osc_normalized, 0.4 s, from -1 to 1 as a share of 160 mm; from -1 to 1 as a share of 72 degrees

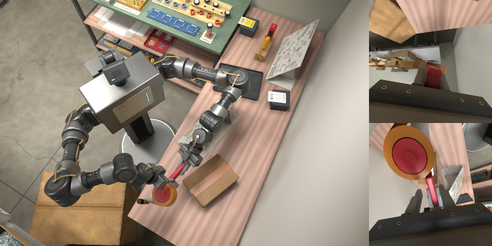R 521 -79 1206, 13 42 -90, -98 -9 -19, 43. L 526 -9 1151, 19 -77 -61, 98 9 18, 22. Base. Camera 753 -124 2342, -32 22 -92, 60 80 -2

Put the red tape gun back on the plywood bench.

[0.042, 0.132, -0.287, 0.000, -0.003, -0.003, 0.33, -0.002, 0.000, -0.001, -0.003, -0.004, 0.000, 0.99, 0.000, 0.000, 0.000]
